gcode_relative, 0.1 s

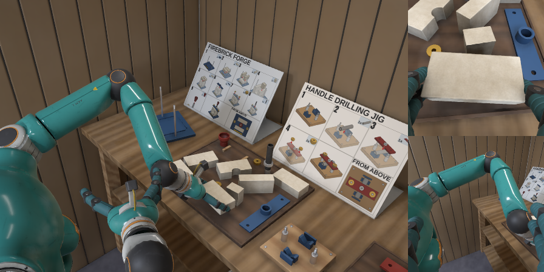R 301 -92 363, 1 99 -14, 100 -2 -1, 126, tips 0 -75 146, 12 74 147, -12 74 147. L 583 90 72, 67 16 -72, 24 -97 1, 108, tips 0 61 147, 12 -63 148, -12 -64 148. Base. Camera 235 -703 895, 30 76 -57, 93 -37 0

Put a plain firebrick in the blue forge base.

T2 G91 G1 X-10.0 Y3.3 Z13.4 A0.0 B0.0 C0.0 S93.3
